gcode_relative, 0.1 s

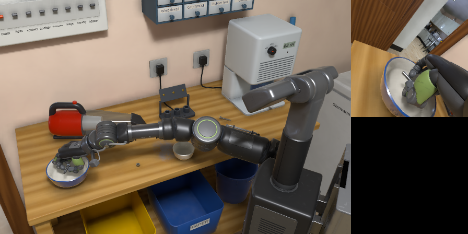R 710 108 928, 20 13 -97, 93 28 23, 4, tips 18 36 97, 22 62 97, 6 50 63, -12 47 57, -26 45 52. Camera 25 653 1722, 37 -72 -58, -89 -46 1

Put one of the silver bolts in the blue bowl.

G91 G1 X1.2 Y1.3 Z-8.8 A0.0 B0.0 C0.0 S0.0
M100 (index) -0.6 1.7 0.8
